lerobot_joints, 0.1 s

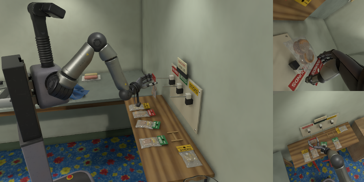R joints 142 6 -19 124 -35 87 -81, 561 -232 228, 93 -32 18, 33 94 -1, 64, tips 13 1 105, 18 78 106, 4 79 105, -10 78 102. Torso joints 722. Base. Camera -91 -1182 688, 45 79 -41, 86 -50 -2
{"j1.pos": 142.3, "j2.pos": 6.0, "j3.pos": -18.8, "j4.pos": 124.2, "j5.pos": -35.1, "j6.pos": 87.2, "j7.pos": -80.8, "grip.pos": 80, "thumb_x.pos": 13.2, "thumb_y.pos": 1.4, "thumb_z.pos": 104.9, "index_x.pos": 17.7, "index_y.pos": 77.8, "index_z.pos": 105.5, "middle_x.pos": 3.5, "middle_y.pos": 78.8, "middle_z.pos": 105.2, "ring_x.pos": -10.5, "ring_y.pos": 78.0, "ring_z.pos": 102.2, "t1.pos": 722.0, "forward.pos": 0.0, "left.pos": 0.0, "turn_left.pos": 0.0}

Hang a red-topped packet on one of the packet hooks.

{"j1.pos": 142.1, "j2.pos": 6.1, "j3.pos": -18.9, "j4.pos": 122.9, "j5.pos": -35.3, "j6.pos": 85.9, "j7.pos": -79.8, "grip.pos": 62, "thumb_x.pos": 12.2, "thumb_y.pos": 12.4, "thumb_z.pos": 104.9, "index_x.pos": 17.6, "index_y.pos": 70.8, "index_z.pos": 106.1, "middle_x.pos": 4.5, "middle_y.pos": 75.8, "middle_z.pos": 105.2, "ring_x.pos": -10.4, "ring_y.pos": 75.0, "ring_z.pos": 102.2, "t1.pos": 722.0, "forward.pos": 0.0, "left.pos": 0.0, "turn_left.pos": 0.0}
